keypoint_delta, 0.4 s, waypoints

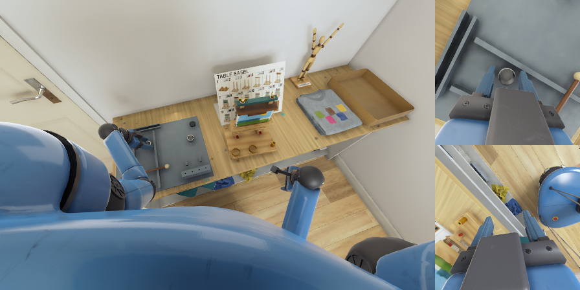R 309 704 205, 8 97 24, -22 25 -94, 66. L -396 775 436, 34 91 25, 59 0 -81, 52. Base. Camera 1558, 0 88 48, 100 0 0

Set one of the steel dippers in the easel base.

R500500500 L500504500477500533523500468 B500500500
